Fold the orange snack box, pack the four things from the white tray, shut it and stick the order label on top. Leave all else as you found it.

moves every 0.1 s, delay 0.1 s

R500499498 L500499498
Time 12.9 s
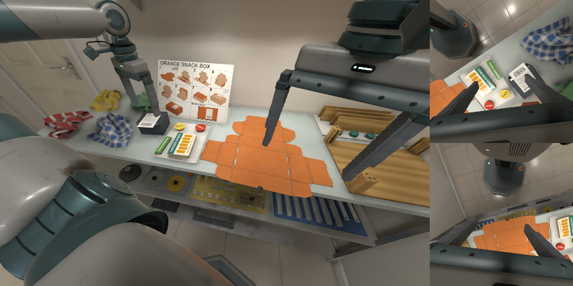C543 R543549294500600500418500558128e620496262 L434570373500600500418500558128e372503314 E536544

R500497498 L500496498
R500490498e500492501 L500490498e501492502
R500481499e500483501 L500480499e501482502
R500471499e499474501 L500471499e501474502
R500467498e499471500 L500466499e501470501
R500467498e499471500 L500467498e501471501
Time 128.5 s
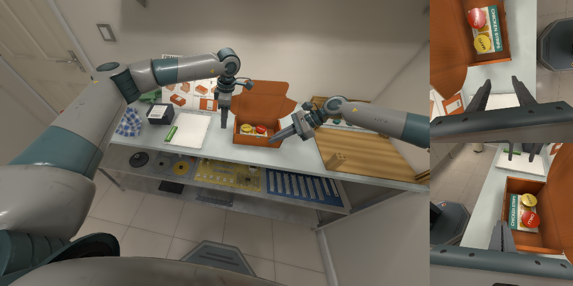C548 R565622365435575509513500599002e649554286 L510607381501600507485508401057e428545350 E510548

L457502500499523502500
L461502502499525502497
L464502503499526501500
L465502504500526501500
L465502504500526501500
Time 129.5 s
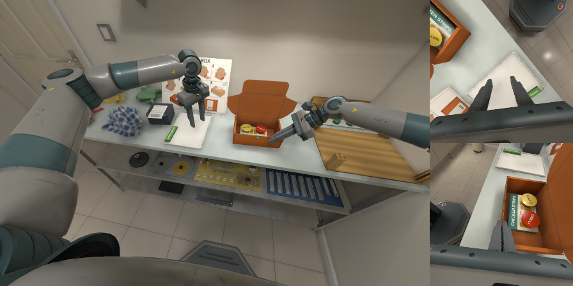C548 R565622365435575509513500599002e649554286 L479608382501600505427504432050e401547342 E510548

L465502504500526501500e476498488
L465501504501525502500e478498489
L465501504501525502500
L466501503501526502496
L465502503500526502500
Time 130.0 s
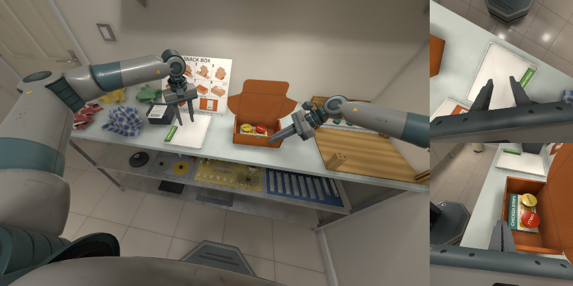C548 R565621365435575509513500599002e649554286 L465609384501600505408503461046e391547337 E510548

L465502504500526501500
L466502504500526501500
L466501504500526501496
L466501504500526502500
L467501504501524502500
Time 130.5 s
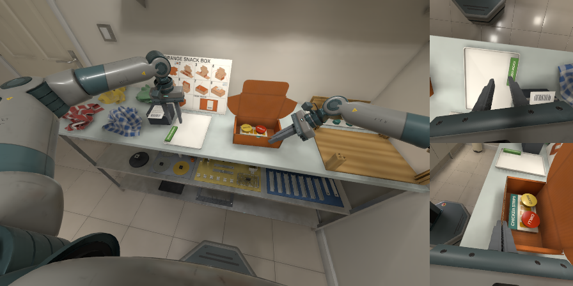C548 R565622365435575509513500599002e649554286 L451611386501600505400502497038e382548331 E510548

L476501503501518501500
L487500501
L495499500
L499499499500501501500
hold
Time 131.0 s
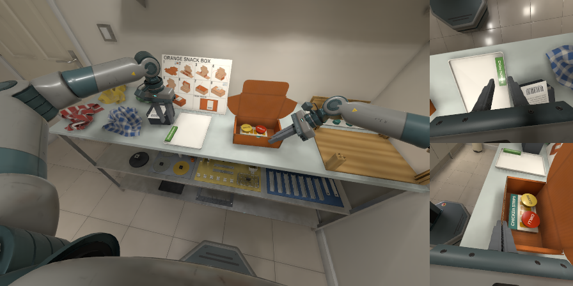C548 R565622365435575509513500599002e649554286 L443611387502600505402501519038e377548328 E510548

hold
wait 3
L501498499
L502498499
hold
hold
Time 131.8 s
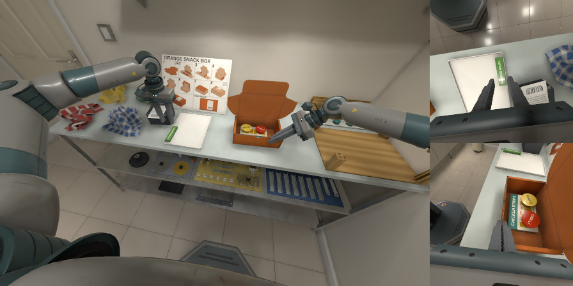C548 R565622365435575509513500599002e649554286 L443611387501600505402500519038e378548328 E510548

hold
hold
L499517498
L499535498
L498546497500499500500
L498544498
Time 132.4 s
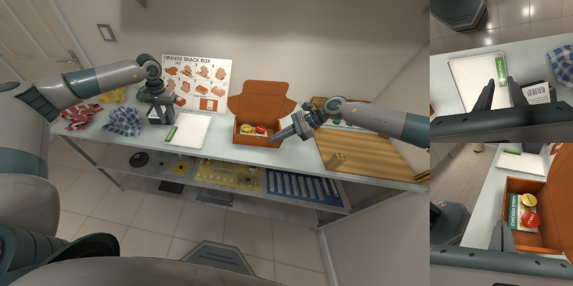C548 R565622366435575509513500599002e649554286 L443615387501600505402500519038e377550328 E510548

L499537498
L500530498e501511500
L500520498
hold
hold
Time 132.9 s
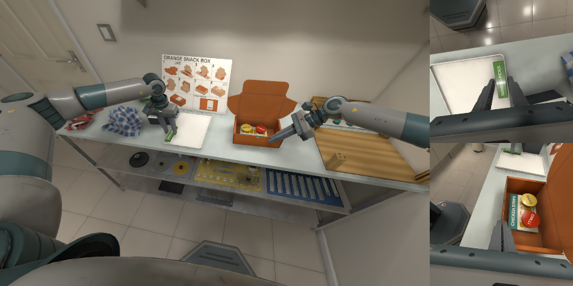C548 R565621365435575509513500599002e649554286 L443630386501600505402500519038e377556327 E510548

hold
hold
L501499500500500500462
hold
hold
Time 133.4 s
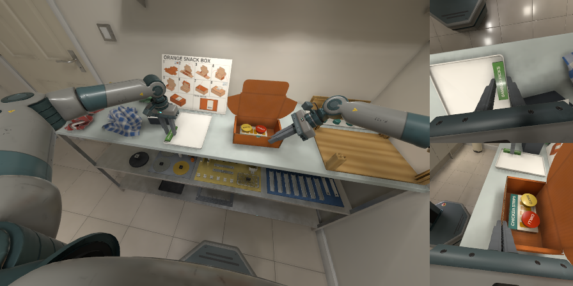C548 R565621365435575509513500599002e649554286 L443630386501600505402500519030e377556328 E510548

L500499499
hold
hold
hold
hold
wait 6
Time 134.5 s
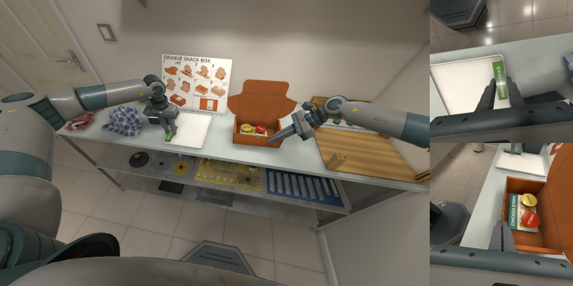C548 R565621365435575509513500599002e649554286 L443630386501600505402500519029e377556327 E510548

hold
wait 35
L500493499
L500482499
L500471499
L501463499
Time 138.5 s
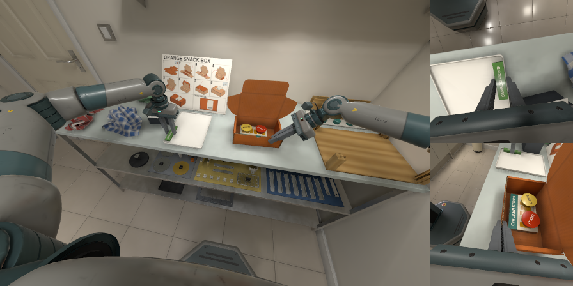C548 R565621365435575509513500599002e649554286 L443629386501600505402500519029e377555327 E510548

L501467499
L501478499
hold
hold
hold
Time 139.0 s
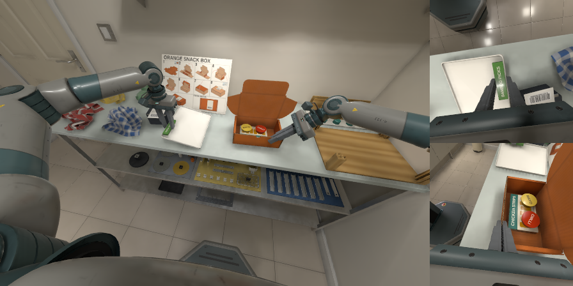C548 R565621365435575509513500599002e649554286 L443619386500600505402499519030e377551328 E510548

hold
L517484498500493499500
L533471496500485499500
L545465494500479499500
L547469493500477499500
L545479493500476499500
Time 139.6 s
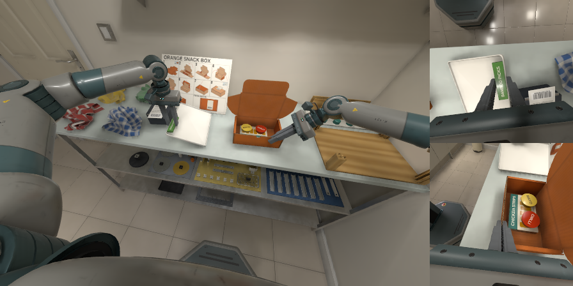C548 R565621365435575509513500599002e649554286 L450613386500600505400500506031e382549331 E510548

L544487493500475498500
L543494493500475498500e531494517
L542497492499475499500e532497517
Re498504502 L541498493499475499500e534496516
L541498493499475499500e532500515
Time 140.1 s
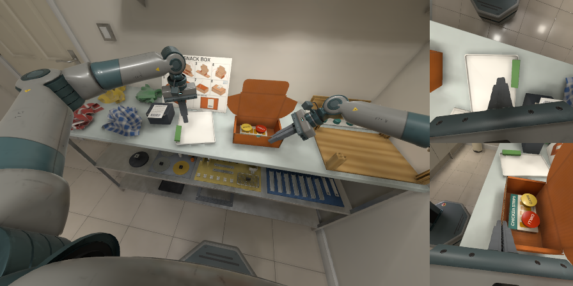C548 R565621365435575509513500599002e649553286 L468607383500600505404501473000e394545338 E510548

L540499493500475499500e533500514
L541498493500475499500
L541498493500475499500
L541498492500475499500
L540498492500475499500
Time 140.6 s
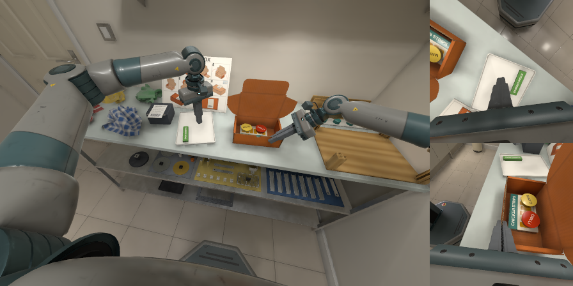C548 R565621365435575509513500599002e649553286 L484606381499600504419502441000e406544344 E510548

L540499492500475499500
L540498493499474499500
L540499493499474498500
L540498493500475498500
L541499493500475499500
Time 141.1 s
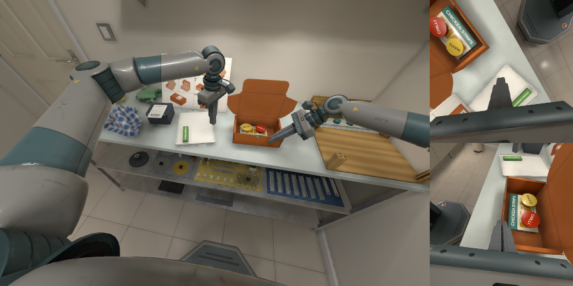C548 R565621365435575509513500599002e649553286 L500606379499600503445502417000e420544348 E510548

L542498493500475499500
L543498493500475499500
L545498493500478499500
L548499494500481499500
L555500495500487499500
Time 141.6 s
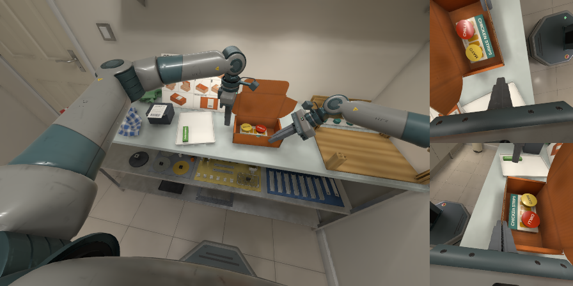C548 R565621365435575509513500599002e649553286 L517605376500600502476502403000e436544350 E510548

L561501496
L564502497
L562506498
L548517500
L532529503
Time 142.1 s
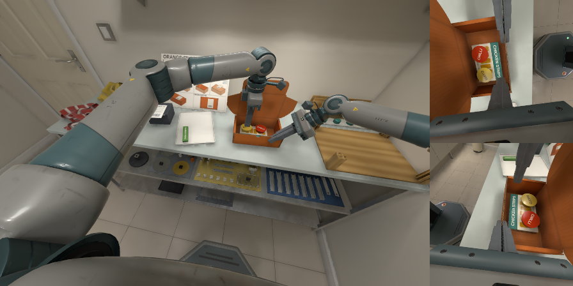C548 R565621365435575509513500599002e649553286 L540606375500600501487501401000e459544350 E510548

R499501499 L516537504
L506538504
L501535502
L500530501
L499520500
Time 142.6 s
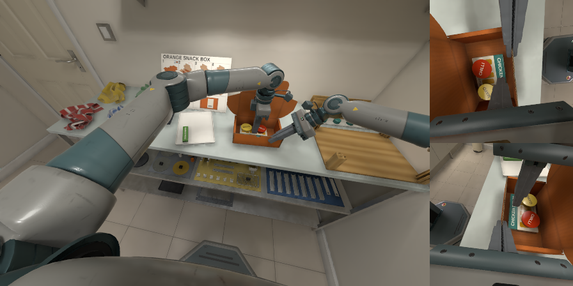C548 R565621365435575509513500599002e649553286 L549619377500600502487502401000e468551348 E510548

hold
hold
hold
hold
hold
hold
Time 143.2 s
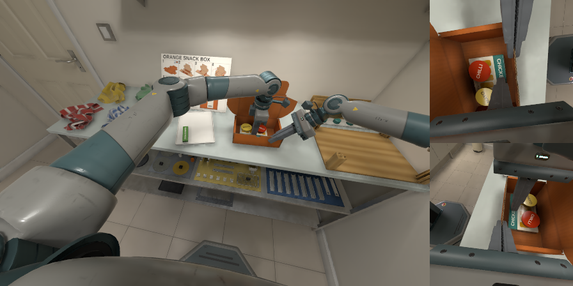C548 R565621365435575509513500599002e649553286 L549624377500600502487502401000e468554348 E510548

hold
L498499499
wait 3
L499477499
L498456498
L492444498500503500500
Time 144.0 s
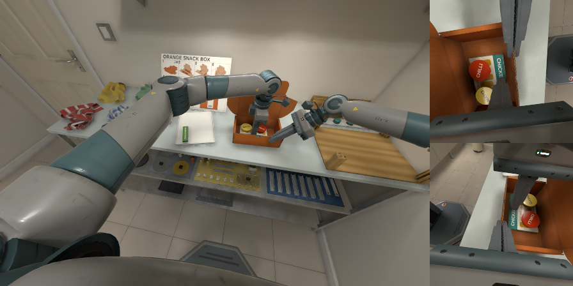C548 R565621365435575509513500599002e649553286 L548622377500600502487502401000e467554348 E510548

L484449499500507500510
L469465501500513501508
L456480503500519501510
L446491505501522501500
L442496505500524501504
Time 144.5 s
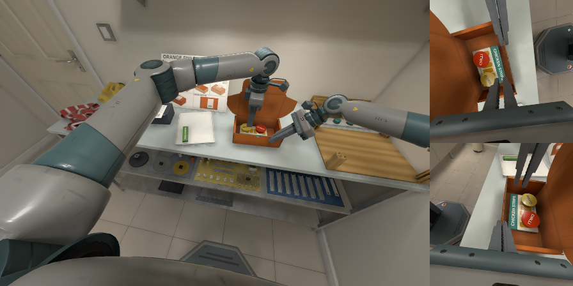C548 R565621365435575509513500599002e648553286 L539606377500600503472503404010e459544350 E510548

L441498505500525501500
L441499505500525501504
L441500505500525501500
L441500506500525501504
L441501506500525501500
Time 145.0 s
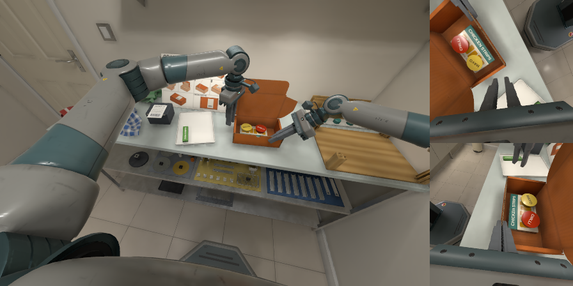C548 R565621365435575509513500599002e649553286 L516606379500600504442503419022e437544351 E510548

L441502505500525501504
L441504505501525501500
L441504505501525501504
L441505506501525501500
L441504506500525501504e453501485
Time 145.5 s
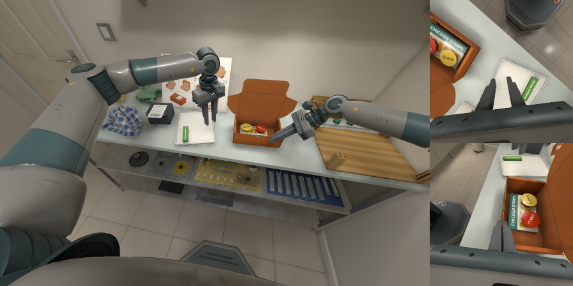C548 R565621365435575509513500599002e649553286 L493607382501600505417503444030e416545347 E510548

L441504506500525502500
L441504505500525502504
L441505505501525501500
L444504505501524501500
L460503503501518501500
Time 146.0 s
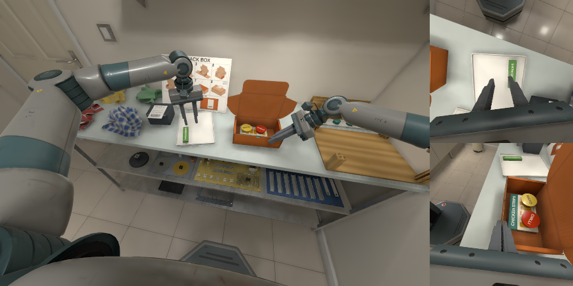C548 R565622365435575509513500599002e649554286 L470610384501600505403502475038e396547340 E510548

L478501501500510501500
L492500500
hold
hold
hold
L486514498498501500488
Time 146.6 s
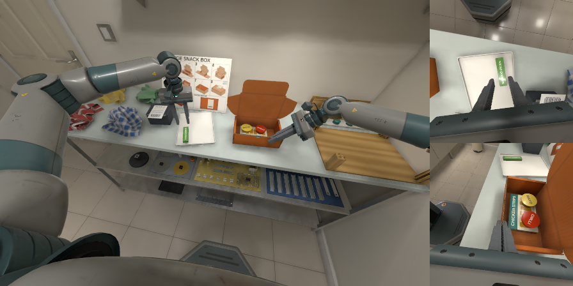C548 R565622365435575509513500599002e649554286 L462611385501600505401502487038e389547336 E510548

L473529497496503501480
L466542496496503501500
L471544497496503501500
L481541497
L491535498
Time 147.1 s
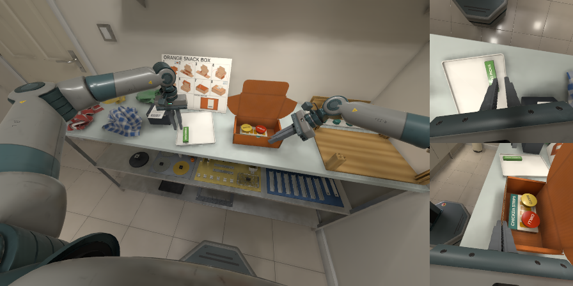C548 R565622365435575509513500599002e649554286 L453621384500600501400500490018e385553333 E510548

L496523498
L499512499
hold
hold
hold
